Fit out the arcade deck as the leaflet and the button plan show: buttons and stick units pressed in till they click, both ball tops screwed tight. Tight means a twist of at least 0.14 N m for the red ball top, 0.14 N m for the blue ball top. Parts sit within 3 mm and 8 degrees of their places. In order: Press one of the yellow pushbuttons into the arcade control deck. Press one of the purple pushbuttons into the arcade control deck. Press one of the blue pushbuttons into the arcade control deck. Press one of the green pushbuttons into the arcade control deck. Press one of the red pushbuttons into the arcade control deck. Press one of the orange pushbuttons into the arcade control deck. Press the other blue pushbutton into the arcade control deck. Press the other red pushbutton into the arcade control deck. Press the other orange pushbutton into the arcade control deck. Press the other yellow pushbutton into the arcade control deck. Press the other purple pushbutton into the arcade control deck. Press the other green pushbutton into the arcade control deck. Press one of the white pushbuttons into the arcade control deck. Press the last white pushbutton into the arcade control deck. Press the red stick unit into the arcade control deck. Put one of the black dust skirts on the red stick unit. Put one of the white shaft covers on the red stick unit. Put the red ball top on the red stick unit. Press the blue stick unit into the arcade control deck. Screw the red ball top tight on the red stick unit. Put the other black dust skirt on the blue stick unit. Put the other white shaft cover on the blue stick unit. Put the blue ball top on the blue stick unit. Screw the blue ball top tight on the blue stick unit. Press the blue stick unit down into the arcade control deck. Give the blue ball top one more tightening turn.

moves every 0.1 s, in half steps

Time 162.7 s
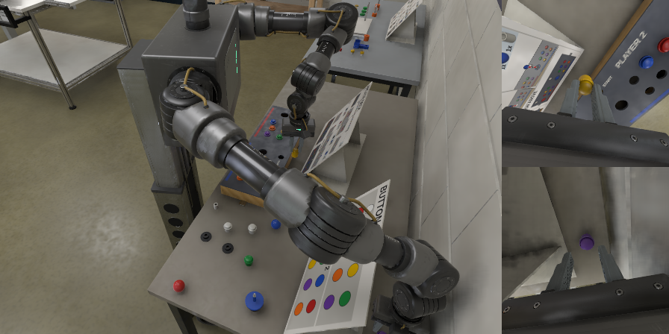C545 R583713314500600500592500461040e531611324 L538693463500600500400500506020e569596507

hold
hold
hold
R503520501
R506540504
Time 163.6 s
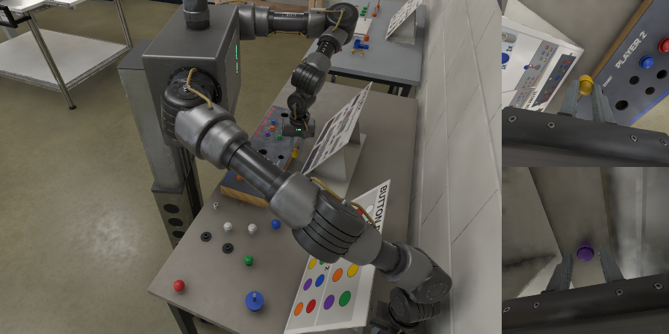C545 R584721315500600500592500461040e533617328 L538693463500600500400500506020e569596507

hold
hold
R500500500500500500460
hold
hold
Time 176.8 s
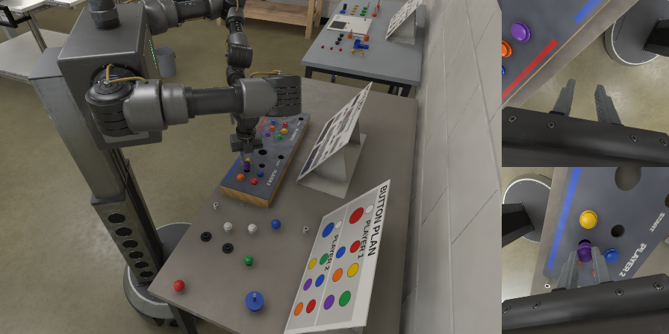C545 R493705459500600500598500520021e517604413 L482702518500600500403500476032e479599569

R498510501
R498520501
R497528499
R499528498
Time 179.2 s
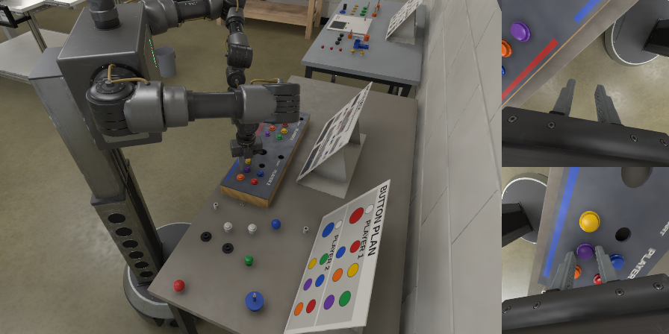C545 R493711458500600500598500520036e517608413 L482702518500600500403500476032e479599569

R501462438
R502470407e515468415
R502480387e513472396
R504488382
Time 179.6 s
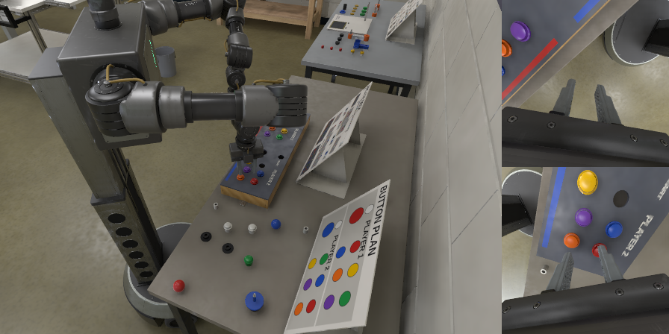C545 R494704444500600500598500520039e519602399 L482702518500600500403500476032e479600569

R503494378
R504496380
R503498378500500500500
R504500380
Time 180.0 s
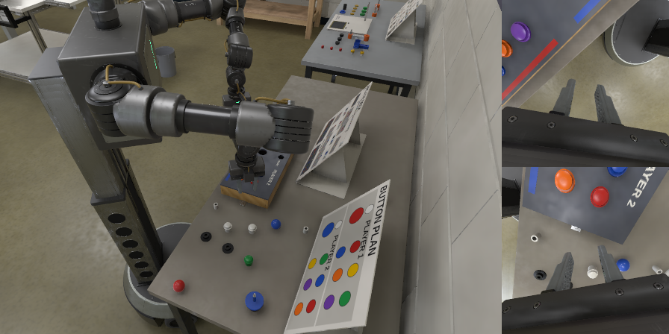C545 R494703421500600500598500520039e517601374 L482702518500600500403500476032e479599569

R503502378e454514352
R504504380e442514355
R504508380
R504512380e417516364
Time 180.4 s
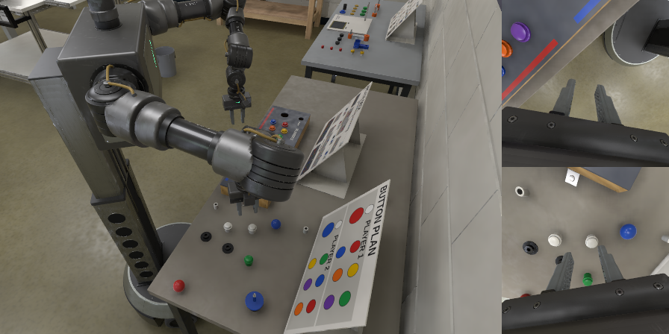C545 R495704398500600500598500521039e507603347 L482702518500600500403500476032e479599569

R504514380e406518367
R503520385e405514385
R502526396e415506409
R501532419e435510437
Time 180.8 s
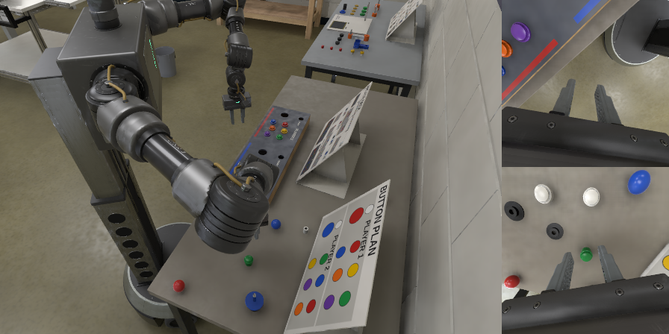C545 R496708376500600500598500520039e489606325 L482702518500600500403500476032e479599569

R501534447e461512467
R502528475e484512488
R502516490e497504497
hold
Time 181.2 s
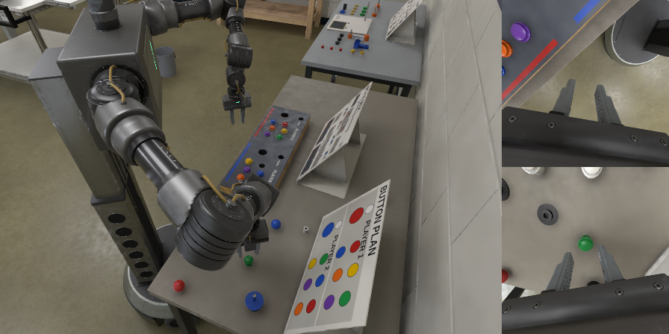C545 R496713369500600500598500520039e484608320 L482702518500600500403500476032e479599569

hold
R498498501
R498502501
R500520504
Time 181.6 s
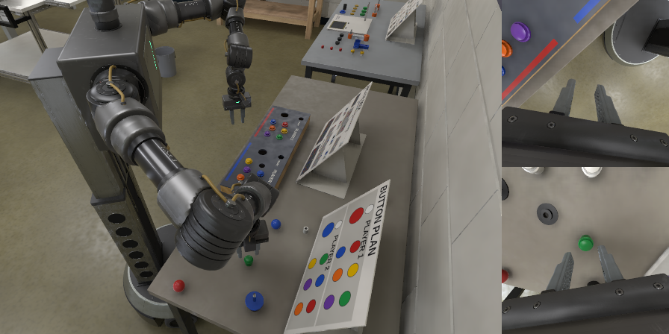C545 R496713369500600500598500520039e484608320 L482702518500600500403500476032e479600569

R501540506
R500544504
R501534502
R500520500
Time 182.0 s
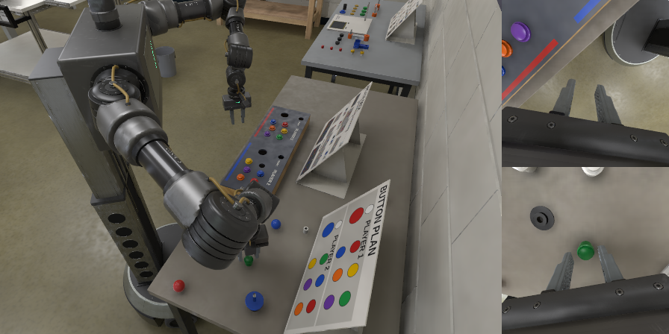C545 R496720369500600500598500520039e486612322 L482702518500600500403500476032e479600569

R500510500
hold
hold
hold
R500500500500500500460
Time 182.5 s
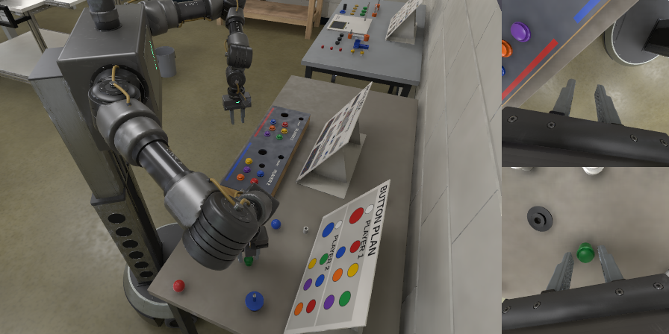C545 R496722369500600500598500520039e486613323 L482702518500600500403500476032e479600569

hold
hold
hold
hold
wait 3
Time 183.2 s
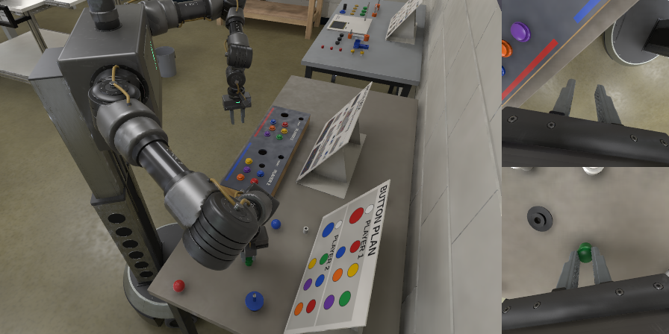C545 R496722369500600500598500520020e486613323 L482702518500600500403500476032e479600569

R499478503
R501454506
R503426527
R506414552
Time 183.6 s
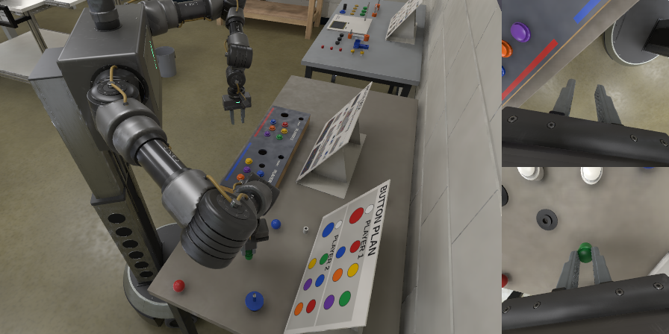C545 R496712372500600500598499520020e486609322 L482702518500600500403500476032e479600569

R511416583
R513430602
R515448618
R516460624
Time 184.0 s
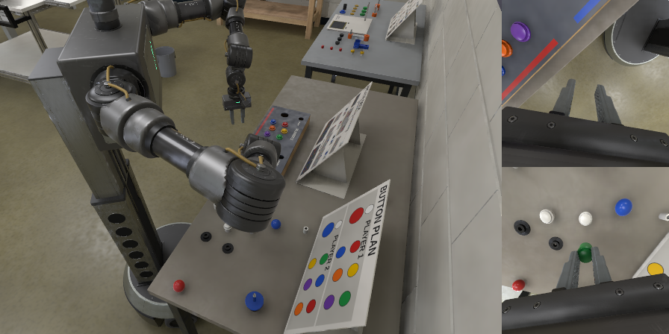C545 R499700391500600500598500520020e499603335 L482702518500600500403500476032e479600569

R515470627
R515478627e571482630
R512484626
R513488628
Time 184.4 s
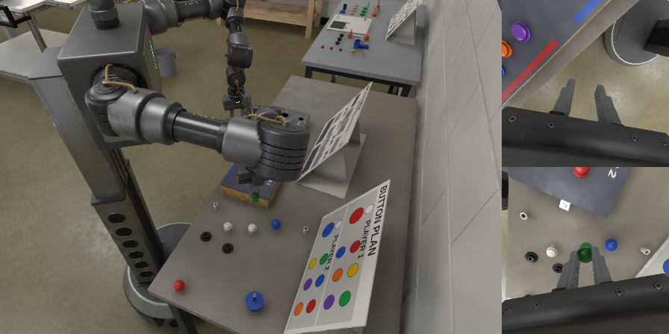C545 R501696415500600500598500520020e513600360 L482702518500600500403500476032e479599569

R513492628
R517494631
R516500629e518500623
R515504627e509502623
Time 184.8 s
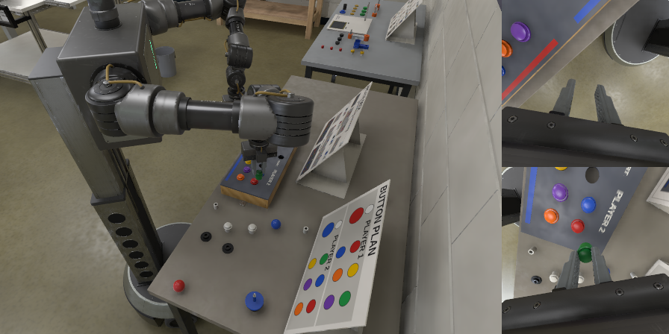C545 R505695440500600500598500520020e519601384 L482702518500600500403500476032e479599569

R513510623e501506616
R514516619502500499500
R511530598
R510538577
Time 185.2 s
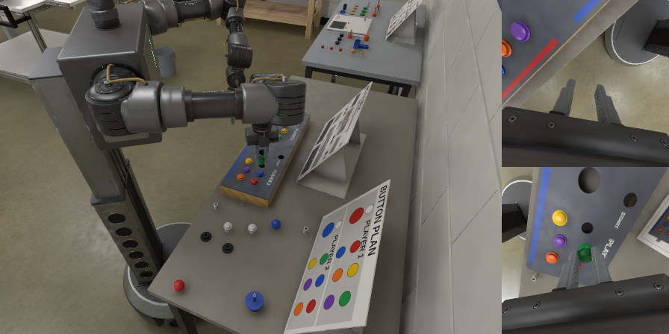C545 R507699461500600500598500520020e518603405 L482702518500600500403500476032e479599569

R507538545
R503534523
R501520506
hold
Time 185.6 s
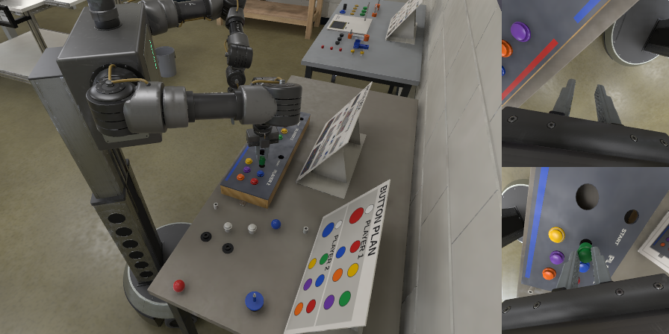C545 R508705465500600500598500520020e517608412 L482702518500600500403500476032e479599569

hold
hold
R500506500
R500512500
R500520500
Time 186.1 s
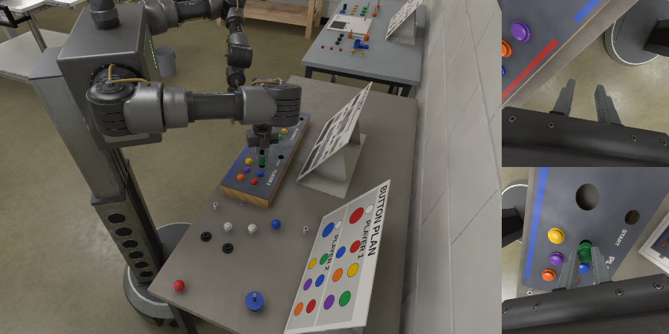C545 R508706465500600500598500520020e517609412 L482702518500600500403500476032e479599569

R500522500
R500524500
R500524500
R500524500
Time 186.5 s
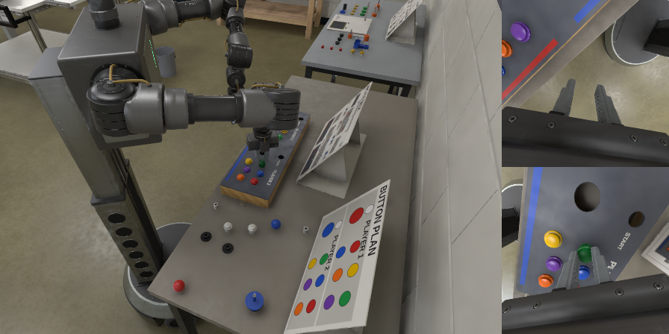C545 R508710465500600500598500520020e516613412 L482702518500600500403500476032e479599569

R498522501
R500518500
R500512500
hold
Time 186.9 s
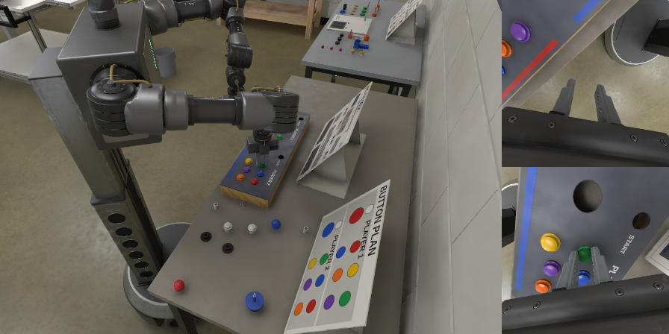C545 R508713465500600500598500520020e516615413 L482702518500600500403500476032e479599569

hold
hold
R498502501
R498496501
R498494501
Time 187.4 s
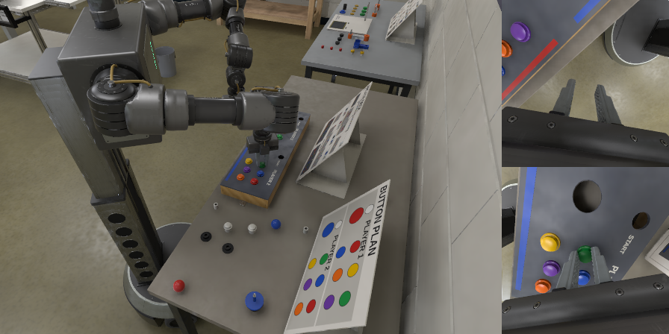C545 R508713465500600500598500520020e516615413 L482702518500600500403500476032e479600569

hold
hold
R498494501500500500515
R498494501500500500512
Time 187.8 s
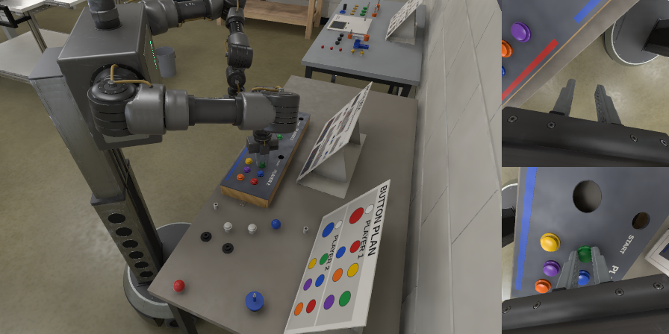C545 R508713466500600500598500520027e516615413 L482702518500600500403500476032e479599569

hold
hold
R501498497500500500508
R501484493
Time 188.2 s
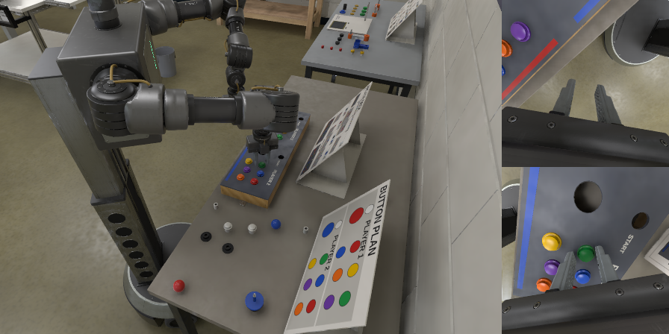C545 R508712465500600500598500520039e516614413 L482702518500600500403500476032e479599569

R498466486e508470483
R494460457e513464459
R488464424e515468430
R486476395e513478402
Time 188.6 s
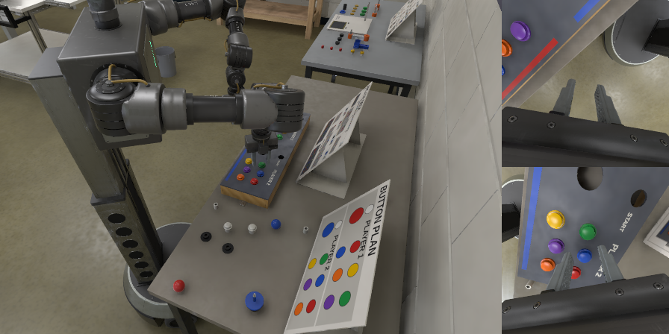C545 R506705456500600500598499520040e518609405 L482702518500600500403500476032e479599569

R485486382
R484496376
R483500378
R484504380
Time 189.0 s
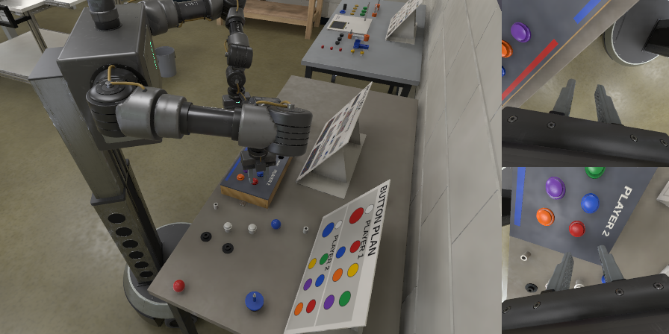C545 R503704433500600501598499520040e518607384 L482702518500600500403500476032e479599569

R484506380e479498384
R484510380e471500381
R484514380e462504381
R483524389e457510390
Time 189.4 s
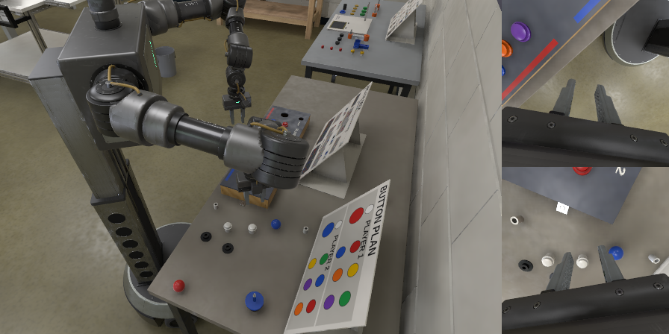C545 R500706410500600501598500520040e513607361 L482702518500600500403500476032e479599569

R486530401
R491534430
R495532460
R497522484
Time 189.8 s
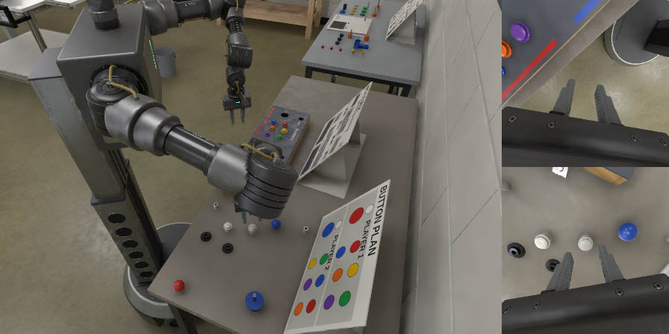C545 R498712398500600500598500521040e506611346 L482702518500600500403500476032e479599569

hold
hold
hold
hold
